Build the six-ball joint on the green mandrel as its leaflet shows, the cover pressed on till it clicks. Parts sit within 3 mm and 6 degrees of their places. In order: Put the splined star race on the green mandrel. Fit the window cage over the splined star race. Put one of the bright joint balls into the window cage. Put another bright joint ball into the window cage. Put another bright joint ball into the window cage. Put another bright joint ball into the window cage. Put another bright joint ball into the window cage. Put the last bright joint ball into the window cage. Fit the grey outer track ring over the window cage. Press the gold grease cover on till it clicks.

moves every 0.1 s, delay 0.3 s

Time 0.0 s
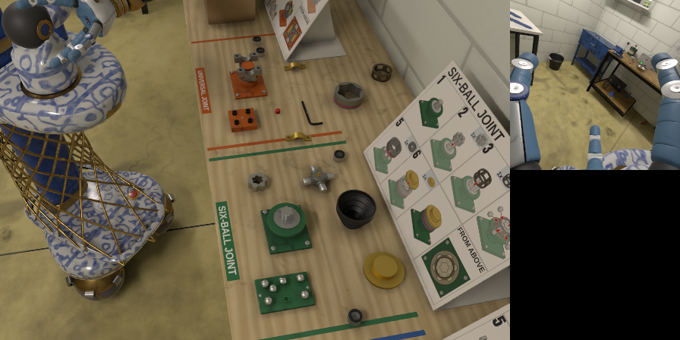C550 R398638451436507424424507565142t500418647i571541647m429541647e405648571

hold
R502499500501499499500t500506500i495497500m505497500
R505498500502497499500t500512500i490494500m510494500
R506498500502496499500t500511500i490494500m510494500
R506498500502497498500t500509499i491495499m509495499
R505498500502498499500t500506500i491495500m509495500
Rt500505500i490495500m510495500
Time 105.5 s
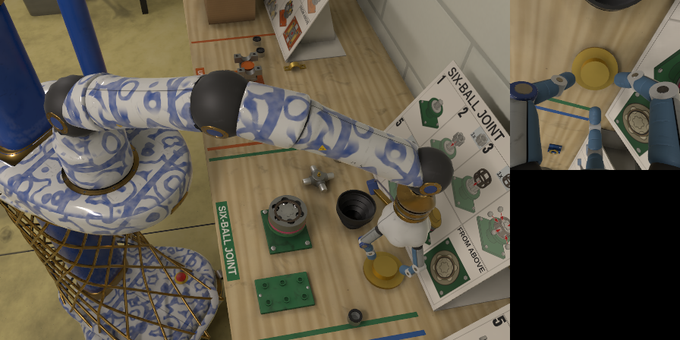C550 R566699365501600500600499501053t500465646i529517646m470517645e489613375

hold
R501508501500500501500
R501517502
R501522501
R499522501
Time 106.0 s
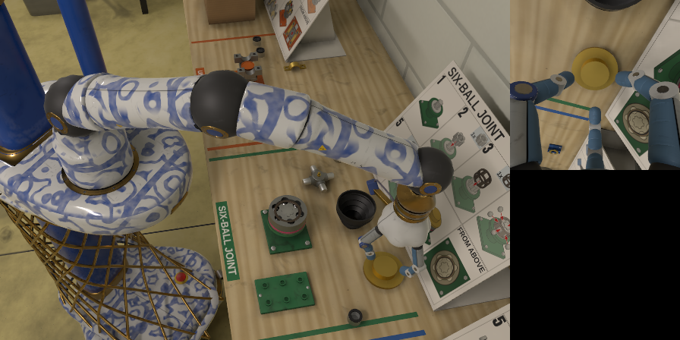C550 R566699365501600500600499501059t500462646i533519647m468519646e489613375

R500518501
R500513501
R500507500
hold
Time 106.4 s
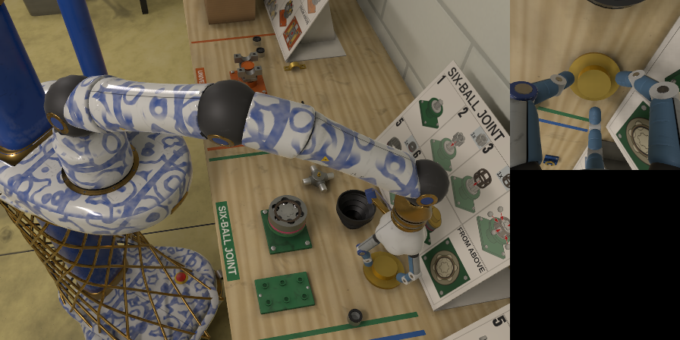C550 R567708365500600500600500501059t500462646i533519647m468519646e491618375

hold
Rt500503500i498499500m502499500
Rt500505500i496498500m504498500
Ri496498500
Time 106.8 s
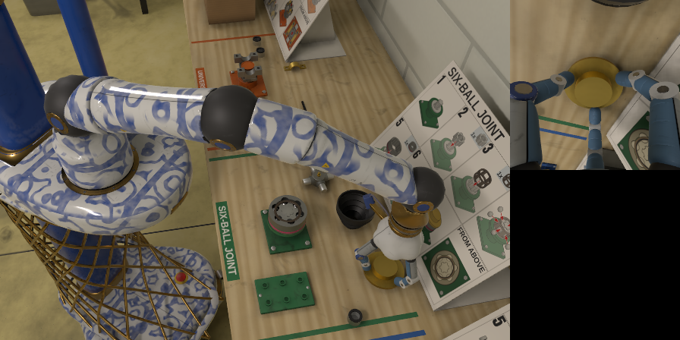C550 R567712365500600500600500501059t500462646i533519647m468519646e491620375

Rt500505500i496498500m504498500
Rt500505500i496498500m504498500
Rt500505500i496498500m504498500
Rt500499500i496497500m499500500
Rt500501500i499499500m501498500
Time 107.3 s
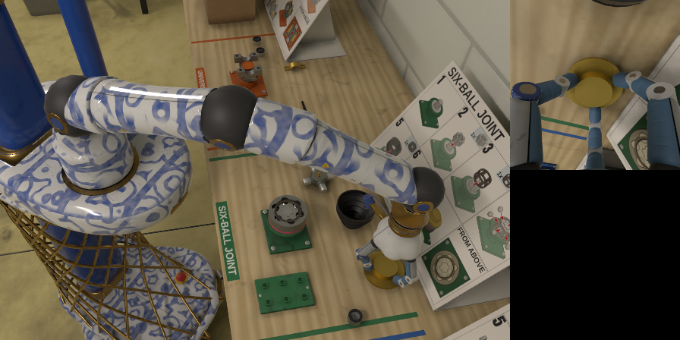C550 R567712365500600500600500501050t500467647i529517647m471517646e491620375

Rt500512496i487492495m514491495
Rt500523491i476486487m527485487
Rt500528487i468482481m533481480
hold
hold
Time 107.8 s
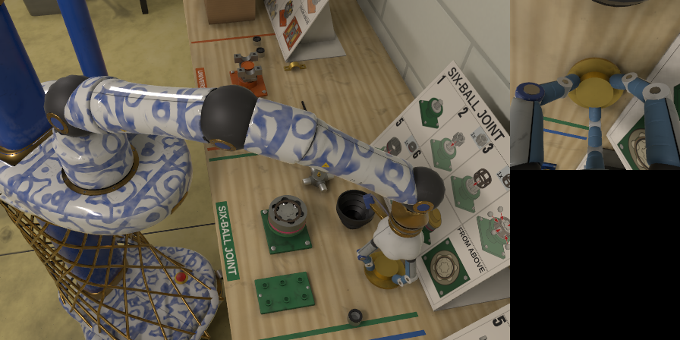C550 R567712365500600500600500501044t500471647i525514646m474516647e491620375

R499490499m532480481
R497479499500500498500
R490470497499499494500
R481465496497498490500
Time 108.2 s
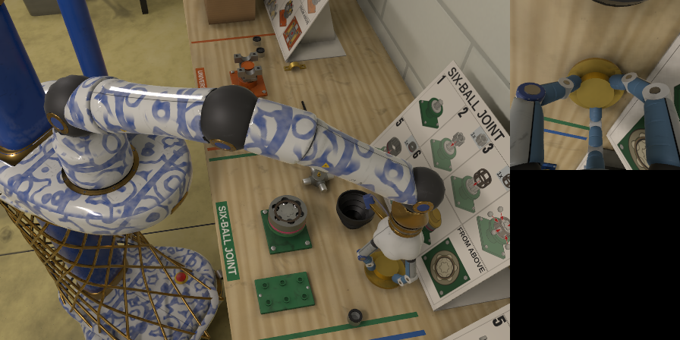C550 R567711365500600500600500501042t500472646i525514646m475516646e491620375

R471462500496497488500
R464463506496497489500e453442502
R459468513497497492500
R456475519498497496500
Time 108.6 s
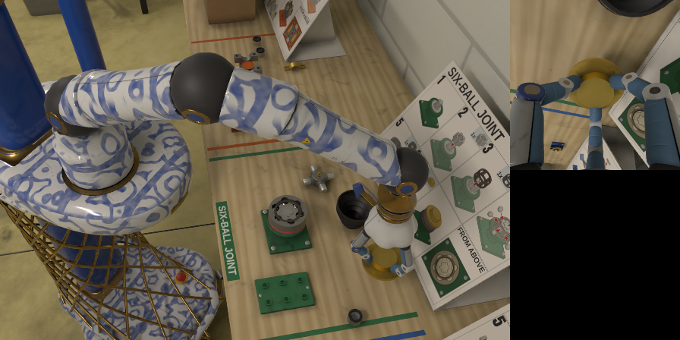C550 R561698364511599497599489503042t500472646i525514646m475516646e483604374

R456483524499497500500
R456489528501497503500
R457495530502497508500
R459501531502497511500
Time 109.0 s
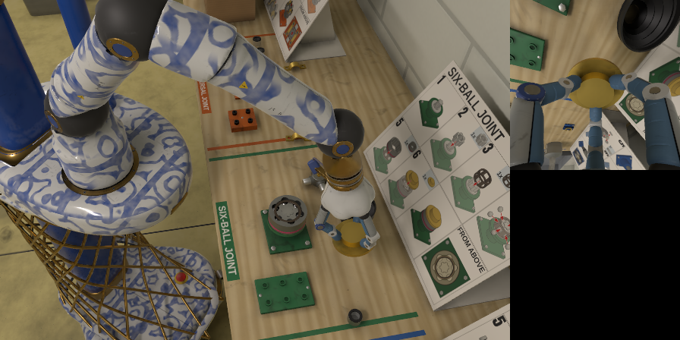C550 R544685370523597493597478509042t500472646i525514646m475516646e463581378

R466506528503497512500
R472510523503497512500
R480512517503498510500
R487512512503499507500
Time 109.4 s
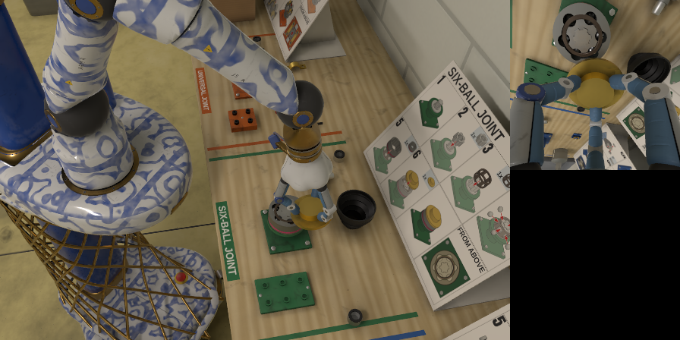C550 R525683383513599495598487513042t500472646i525514646m475516646e452572386

R494507506502499504500
Ri468484481m531479480
R499500500500500501500
hold
